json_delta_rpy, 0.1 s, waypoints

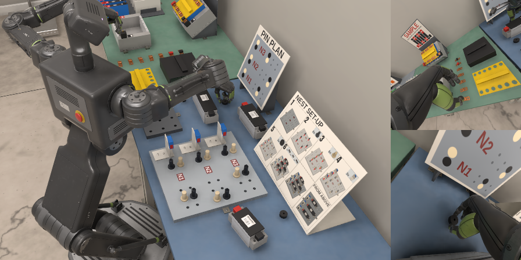R 589 -174 2, -7 -7 -100, 62 -79 2, 11, tips 16 29 124, 15 66 125, 6 43 73, -10 40 65, -21 39 59. L 444 375 220, 0 -1 -100, -94 35 0, 34, tips 15 -23 124, 24 -72 125, 6 -71 125, -10 -40 66, -21 -39 59. Base. Camera -601 -982 1174, 56 46 -69, 63 -77 0

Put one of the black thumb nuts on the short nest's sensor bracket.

{"right": {"position": {"x": -0.3, "y": -0.2, "z": 19.1}, "rotation": {"roll": 0.5, "pitch": -0.4, "yaw": 0.5}, "grip": 0.00, "thumb": {"thumb_x": 0.0, "thumb_y": 9.4, "thumb_z": -2.7}, "index": {"index_x": 1.0, "index_y": -11.1, "index_z": -2.8}, "middle": {"middle_x": 0.0, "middle_y": 0.1, "middle_z": -4.3}, "ring": {"ring_x": 0.0, "ring_y": 0.0, "ring_z": -4.6}, "little": {"little_x": 1.1, "little_y": 1.0, "little_z": -4.4}}, "left": {"position": {"x": -0.1, "y": -0.6, "z": 0.3}, "rotation": {"roll": 0.1, "pitch": -0.2, "yaw": -0.3}, "grip": 0.36, "thumb": {"thumb_x": 0.2, "thumb_y": 0.8, "thumb_z": 0.0}, "index": {"index_x": 0.0, "index_y": 0.1, "index_z": 0.0}, "middle": {"middle_x": 0.0, "middle_y": -0.4, "middle_z": 0.0}, "ring": {"ring_x": -0.1, "ring_y": 0.0, "ring_z": -0.5}, "little": {"little_x": 0.3, "little_y": 0.5, "little_z": -0.4}}, "base": {"forward": -0.1, "left": 0.3, "turn_left": 0.0}}
